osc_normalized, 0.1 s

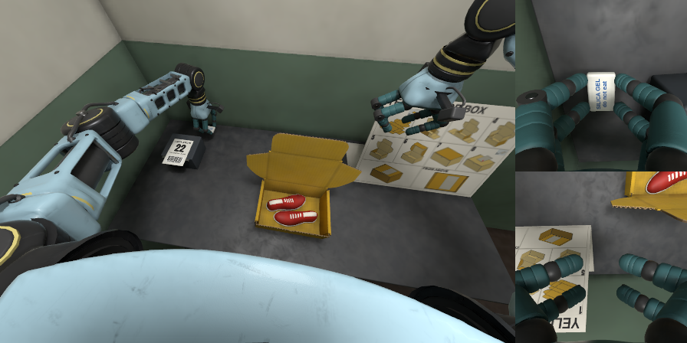R 454 -253 287, 0 0 -100, 1 100 0, 31, tips 19 -23 109, 19 24 109, -19 24 109, -19 -24 109. L 604 302 50, 1 0 -100, -100 8 -1, 27, tips 19 21 131, 19 -22 131, -19 -21 131, -19 22 131. Base. Camera 120 11 586, 49 8 -87, 16 -99 0

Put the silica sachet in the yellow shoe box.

[0.000, 0.000, 0.000, 0.000, 0.000, 0.000, 0.45, 0.000, 0.000, 0.000, 0.000, 0.000, 0.000, 0.000, 0.000, 0.000, 0.000, 0.000, 0.000, -0.025, -0.012, 0.074, 0.001, -0.002, -0.042, 0.79, 0.000, 0.000, 0.000, 0.000, 0.000, 0.000, 0.000, 0.000, 0.000, 0.000, 0.000, 0.000, 0.000, 0.000, 0.000]
